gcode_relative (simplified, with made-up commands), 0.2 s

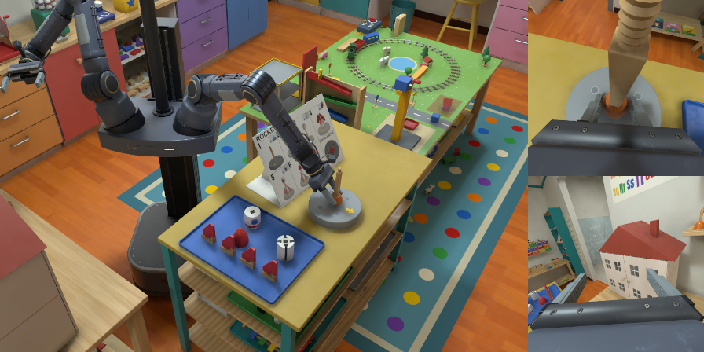R 185 -436 430, 98 18 -7, 18 -98 -10, 110. L 318 705 74, 27 61 -74, 91 -41 0, 48. Base. Camera 1674 497 1328, -76 -3 -65, -5 100 0

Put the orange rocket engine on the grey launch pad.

T2 G91 G1 X0.1 Y0.0 Z-11.6 A0.0 B0.0 C0.0 S37.9
